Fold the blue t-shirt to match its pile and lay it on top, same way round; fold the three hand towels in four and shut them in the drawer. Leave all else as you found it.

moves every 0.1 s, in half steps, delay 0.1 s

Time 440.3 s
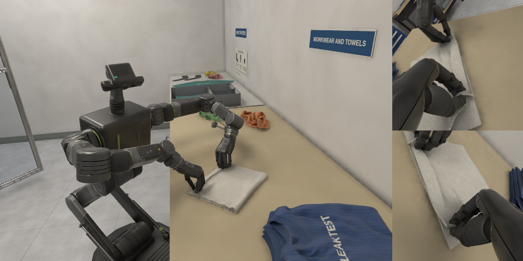C522 R492657484506600500600494507000t514539624i521552626m504552626r488547622l472549609e421589419 L523657526496600493552508585000t515461624i522446626m506447626r487452621l472451609e511604619

L497504504
hold
Rt505534483i498479490 Lt504468484i497522490
R495502498t504523489i499487494m500496496r499506501l499505501 L498504505t502480491i498512494m498505496r500493502l498493501
R492502498t502501498i500507500m500509499r499513501l498513501 L499504507t500505500i499489501m498489500r499482502l497481502
R489502497t501485500i500517499m500514499r499521500l500519500 L502504508t500523501i499480499m498477500r499475500l500472500
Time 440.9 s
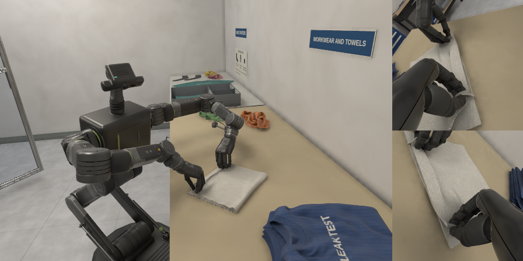C522 R491657484506600500600494507000t515539624i522554626m504555625r487553622l471555610e420589419 L523657527496600493553508584003t515461623i522442627m505443626r487445623l470443611e511604619

R489502497t500482501i499517499m500514500r500517499l501518500 L502502508t500526501i499482499m499481499r500476500
R490500499i499516499m500515501r501510499l501511499 L499502507t500523501i499481498m500482499r501487499l502490499
R491498500t500494500i499511499m500512501r501505500l501506499 L498500505t500515499i499485498m500485499r501493499l502494499
R491498500t500499500m500509501 L498500505t500510499i500489498m500488499
R493498499r500502500 L498498505t500499500m500493500
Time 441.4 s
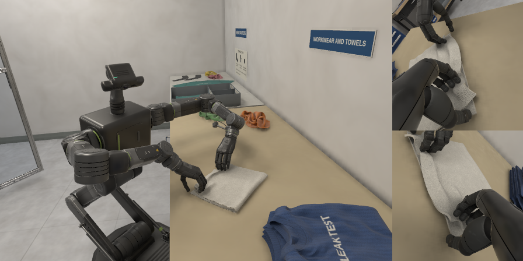C522 R489658483505600500600495507037t515522624i521575624m504574625r488570622l472573609e419589418 L524657528496600494553507585058t515490624i520416624m504417624r487422622l472420610e510604620

R491498500 L498498505t500494501i500499501m500496501r500501500l500501500
R491498500i500497501m500501500 L500498504t501479498i500510501m500504501
R490500499i500495501m500499500 L501498506t500498500i500505501m500501501r501500500l500500499
R492500498i501495501m500497500 L501498506t500502500i500505501m500504501r500499500l500499500
R493500499i501496501m500497501 L501498506t500502501m500500501r501500500l500499500
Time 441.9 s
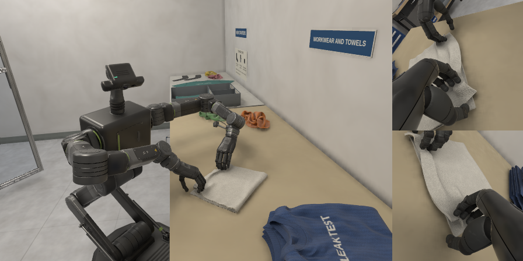C522 R488658483506600500600494507037t515522624i521573625m504575625r487571622l472574609e418589417 L525657530496600494553507584049t515482624i521419625m504417625r488422622l472420609e510605621

Ri500496500m500497501 L501500506t501486498i500508500m500503500r500502500l500502500
Ri500497500m500497501 L501500506t502475495i500513498m500506499
L501500506t501482496i500511498r500503500l500503500
Rm500498500 L503498505t500494499i500506499m500505500r500504500l500504500
L503498505t499503501r500505500l500505500
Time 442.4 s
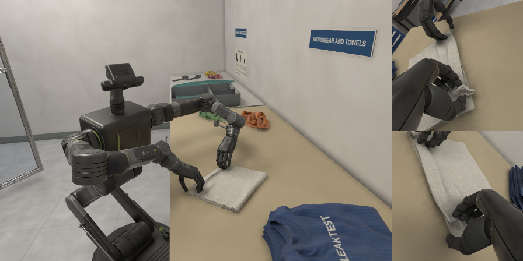C522 R488658483506600500600494507034t515522624i521571626m504571626r487571622l472574609e418589417 L526657531496600494553507584021t517462620i521430624m504422625r488425622l472423609e509605621

Ri500498499 Lt499506503i500500501r500505500l500505500
Rm499499499 Lt499506502
Lt500506502i500499501
Ri499499500 Lt500516501i500493500m500502500r500493500l500493500
Lt500516501i500490500m501500500r500491500l500491500
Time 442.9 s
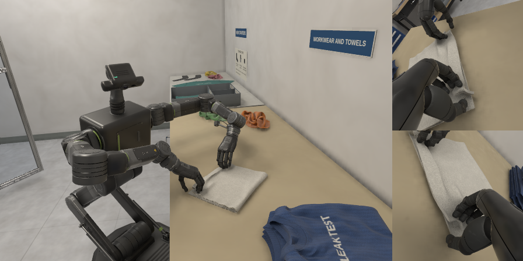C522 R488658483505600500600495507033t515522624i521570625m503570625r487571622l472574609e418589417 L526657532496600494553507584032t516473624i521428625m504422625r488428622l472426609e509605622

Li500489500
Rm501500500
Ri500500499 Li500495500m500502500
R497494499i500500499m501501500 L497496499i500498500
R497480499i500501500 L497482499
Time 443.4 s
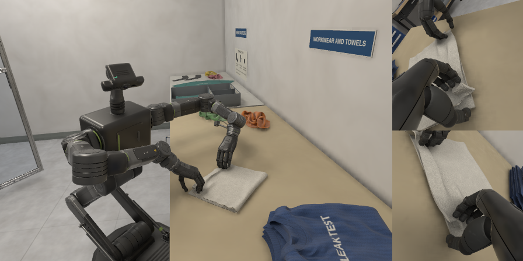C522 R488658483505600500600495507033t515522624i521570625m504570625r487571622l472574609e418589417 L526657532496600494553507585050t515485624i521418625m504421625r488421622l472419609e509605622

R497466499i500500501e496474505 L497466499i500500501
R500458500e493468504 L497456499i500502501m500502500
R498456501e490466503 L497456499i500504500m499500500
R498454501 L497454499m500499500
R497458499 L497458499501498502500
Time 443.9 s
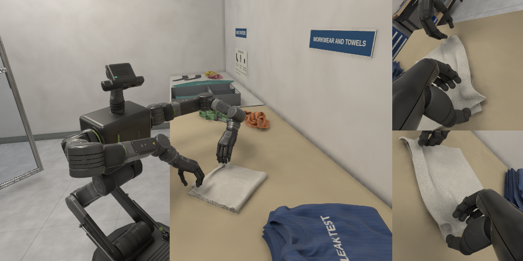C522 R488648483505600500600495507033t515522624i521570626m504571625r487571622l472574609e416582418 L526648532496600494553507585048t515485624i521421625m504422625r488421622l472419609e509602622

R502458495501504502500 L503456496503486501500
R505456488501508502500 L509456495502474499500
R506456485499510503500 L509456495504468498500
R504456486499510503500 L509456495504468498500
R505456488501510502500 L508456493504468498500
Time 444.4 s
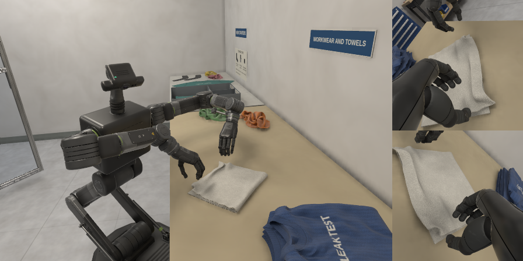C522 R489638481503600500600497500033t515522624i521570626m504571625r487571622l472574609e414576419 L528637531498600496535505594048t515485624i521421625m504422625r488421622l472419609e508600623

R507456487501510502500 L511456494502468499500
R507456487499510503500e494472510 L508456493502468499500e495478503
R507456487499510503500e496470514 L509456495504468498500e496480500
R505456488499510503500 L509456495504468500500e501482497
R504458486501508502500 L509458495504468500500
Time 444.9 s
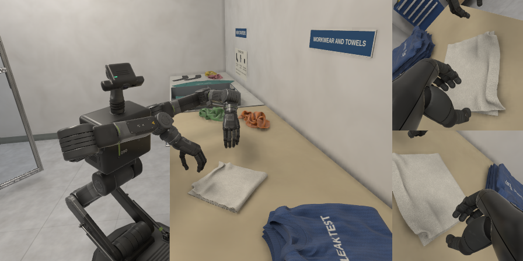C522 R491627478501600500600499492033t515522624i521570626m504571625r487571622l472574609e412569421 L532627530499600498507502600048t515485624i521421625m504422625r488421622l472419609e507596624

R506456485501508502500 L510456492504468498500
R504460486501508502500 L508460493502472499500
R502474492498506501500 L503474496502484499500
hold
hold
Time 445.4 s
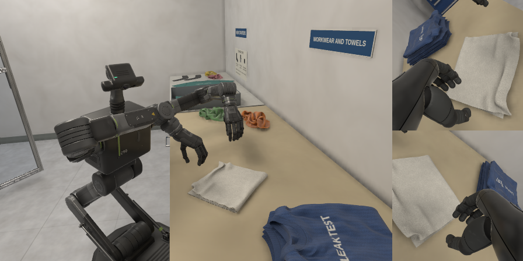C522 R492620476500600500599500486033t515522624i521570626m504571625r487571622l472574609e412567422 L534620529500600500488500599048t515485624i521421625m504422625r488421622l472419609e507593623

L497498499500500500500
Ri500501500
R494494485500504500500t500494500i500507500m500506500r500506500l500506500 L496492489500492500500
R491486464500508500500t500493500i500508500m500507500r500507500l500507500 L495484473500480500500
R488480445502510499500r500506500 L490480460500470500500
R487478439502512499500e464498483 L489478456500468500500
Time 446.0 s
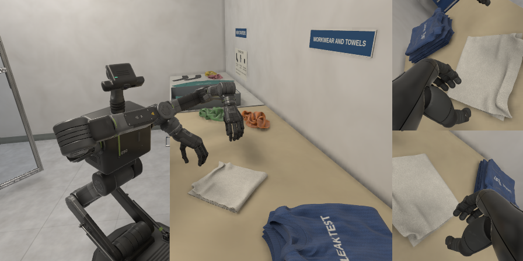C522 R492618471500600500598500483045t515517624i521577626m504577625r487577622l472579609e408567420 L533618526499600500479500598048t515485624i521421625m504422625r488421622l472419609e509591620

R488478440500512500500 L490478457499468498500
R487478443498512501500 L491476459499468498500
R487480443500512500500 L491480459500466500500
R489478442500512500500 L490478457500466500500
R488478440500512500500 L489478456500468500500
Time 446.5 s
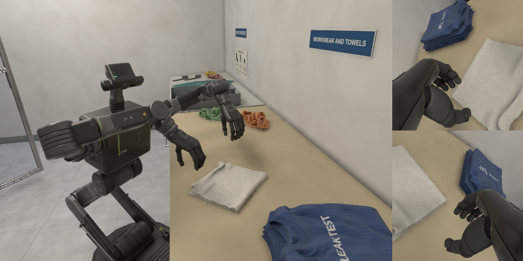C522 R489613456500600500596500472048t515516624i521578626m504578625r487579622l472580609e399567416 L532613515500600500452500588048t515485624i521421625m504422625r488421622l472419609e512584611

R488478440500512500500 L490476457502468499500
R489482456499508498500 L492482468500476500500
L496490484499488498500
hold
R499498503
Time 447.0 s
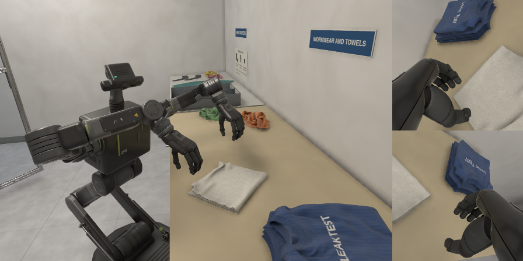C522 R487610446500600500594500466048t515516624i521578626m504578625r487579622l472580609e395568415 L530610507500600500436500577048t515485624i521421625m504422625r488421622l472419609e514580603

L498498501500500500500
hold
B498505505
B496513515
B493522526
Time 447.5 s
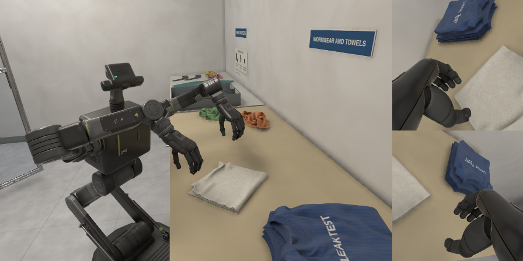C522 R488610447500600500594500467048t515516624i521578626m504578625r487579622l472580609e398568417 L531610509500600500435500576048t515485624i521421625m504422625r488421622l472419609e514580607

L502498512 B490530535
B486539544
B483546553
B481552561
B479557568
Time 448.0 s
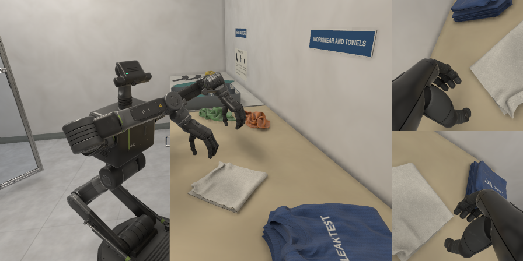C522 R506610482500600500598500481048t515516624i521578626m504578625r487579622l472580609e423568440 L539610549500600500424500565048t515485624i521421625m504422625r488421622l472419609e506580647

B477562573
B475565577
B473568580
B473569582
B472570583
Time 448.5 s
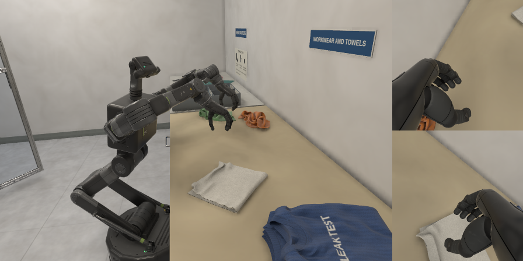C522 R525610548500600500600500508048t515516624i521578626m504578625r487579622l472580609e456568487 L538610622500600500410500543048t515485624i521421625m504422625r488421622l472419609e479580709

B474568580
B474566577
B476563574
B478558569
B480553563
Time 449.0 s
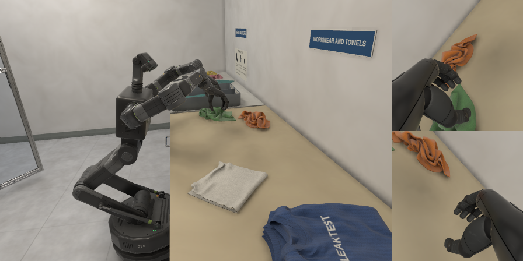C522 R524610619500600500594500535048t515516624i521578626m504578625r487579622l472580609e475568540 L516610694500600500401500516048t515485624i521421625m504422625r488421622l472419609e437580760

B483547555
B486540547
B489532538
B492524528
B495515517
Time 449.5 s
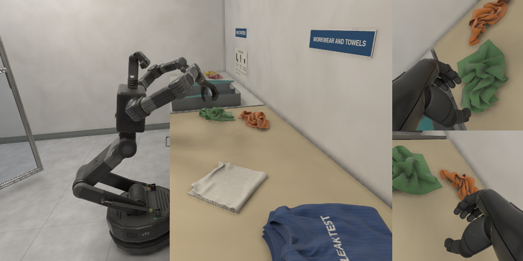C522 R513610663500600500586500551048t515516624i521578626m504578625r487579622l472580609e479569572 L493610735500600500400500499048t515485624i521421625m504422625r488421622l472419609e407580784

B498507507
hold
hold
hold
hold
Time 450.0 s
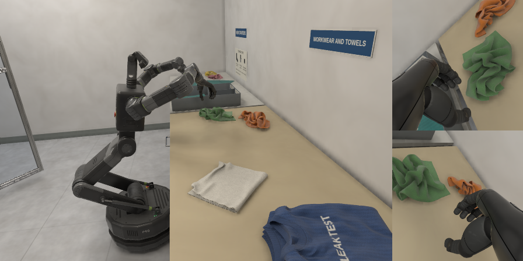C522 R512610667500600500585500553048t515516624i521578626m504578625r487579622l472580609e479568575 L490610739500600500400500497048t515485624i521421625m504422625r488421622l472419609e404580786

hold
hold
hold
B500500499
B501504492
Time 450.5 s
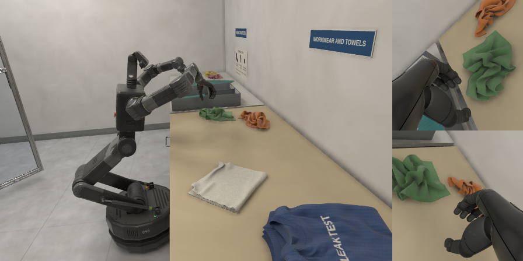C522 R512610667500600500585500553048t515516624i521578626m504578625r487579622l472580609e479568575 L490610739500600500400500497048t515485624i521421625m504422625r488421622l472419609e404580786

B502510480
B504518464
B506525450
B508531438
B509535430
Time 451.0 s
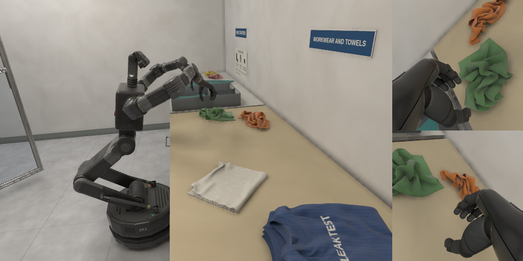C522 R512610659500600500591500541048t515516624i521578626m504578625r487579622l472580609e467568573 L500609733500600500401500511048t515485624i521421625m504422625r488421622l472419609e422580791

B509538424
B509538423
B510538423
B510535428
B508531437
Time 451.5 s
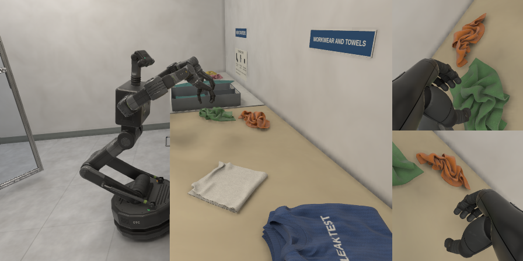C522 R509610644500600500599500515048t515516624i521578626m504578625r487579622l472580609e443568572 L517610718500600500407500537048t515485624i521421625m504422625r488421622l472419609e457580795

B506526448
B504520461
B503512475
hold
hold
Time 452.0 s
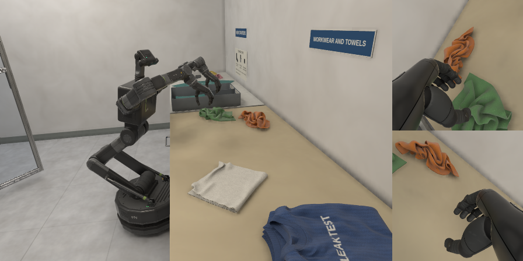C522 R507610637500600500600500503048t515516624i521578626m504578625r487579622l472580609e432568574 L524610710500600500412500548048t515485624i521421625m504422625r488421622l472419609e474580793

hold
hold
hold
hold
hold
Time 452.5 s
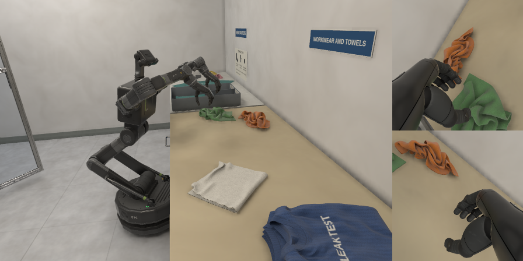C522 R507610637500600500600500503048t515516624i521578626m504578625r487579622l472580609e432568574 L524610710500600500412500548048t515485624i521421625m504422625r488421622l472419609e473580793

hold
R516510525 L511508512499514498500t500501500i500499500m500499500r500499500l500499500
R537522551 L524518523499526498500
R548530567499500498500 L534528534497532499500
R548528567 L533526532497534499500
R547528565501502497500e552500558 L532526530499534498500
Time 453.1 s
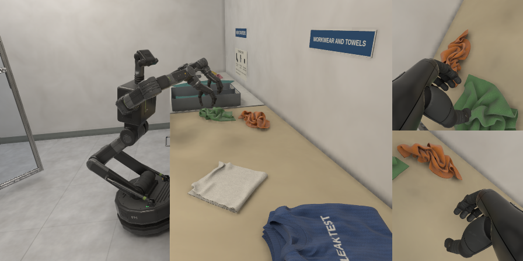C522 R514615646501600500600499503048t515516624i521578626m504578625r487579622l472580609e443569583 L529614714501600499422501562050t515485624i521421625m504421625r488420622l472418609e472586797

R546526564501502497500 L530524529499534498500
R545526562 L530524529499534498500
R545528562500500496500 L532524528499534498500
R545528562 L533526527499534498500
R545528562 L532524528499534498500
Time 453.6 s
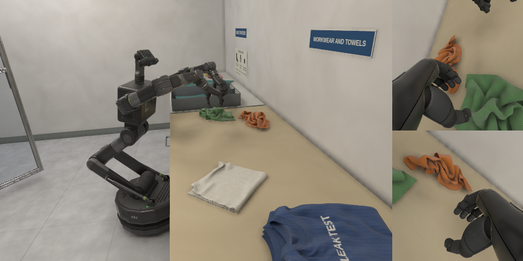C522 R527622663502600499600498502048t515516624i521578626m504578625r487579622l472580609e455572599 L538621722501600497444503583050t515486624i521421625m504421625r488420622l472418609e473592798

R546528564501502497500e539518572 L532524528499536498500
R546528564e536520574 L532524528499534498500e511510487
R545526562e532524576 L532524528499534498500e521512477
R545528562501500497500 L532524528499534498500e524516473
R548524563502500495500e531548577 L533524527499534498500
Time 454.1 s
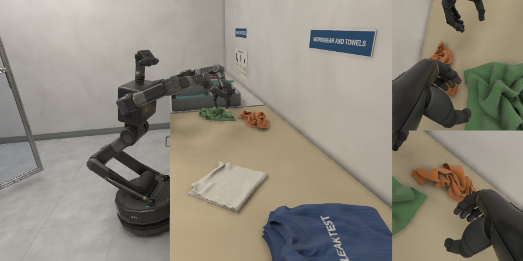C522 R539630679503600500600497501048t515516624i521578626m504578625r487579622l472580609e464577618 L547628730501600496471504596050t515486624i521421625m504421625r488420622l472418609e478596793

R545530562e531568577 L531528527499534498500
R539536554e525574571 L527538517499536498500
R533548544e518574566 L523556508500536500500
R530552538e511562565 L523564501502536499500
R525550534 L521560500502534499500
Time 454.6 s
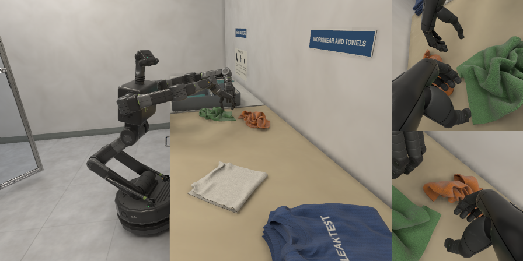C522 R550640694504600500600496501048t515516624i521578626m504578625r487579622l472580609e469594635 L555639735500600494502506600050t515486624i521421625m504421625r488420622l472418609e486600781

R514532522 L511538499502524499500
R504508507
R497496499
hold
L497498499
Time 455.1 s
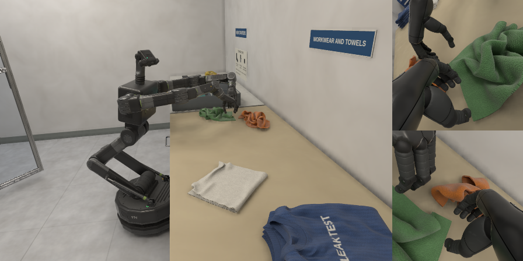C522 R553645698505600500600495501048t515516624i521578626m504578625r487579622l472580609e469597640 L557645735499600495515505599050t515486624i521421625m504421625r488420622l472418609e489602774

hold
R497498499
L498498496
hold
hold
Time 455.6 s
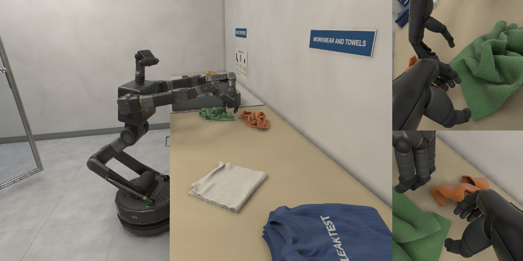C522 R553646698505600500600495501048t515516624i521578626m504578625r487579622l472580609e470597640 L557646735499600495515505599050t515486624i521421625m504421625r488420622l472418609e490603774

L496496497
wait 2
R497516499 L496514497
R497534499 L496534497
R497544499e501540506 L497546499
R498542496 L498544501
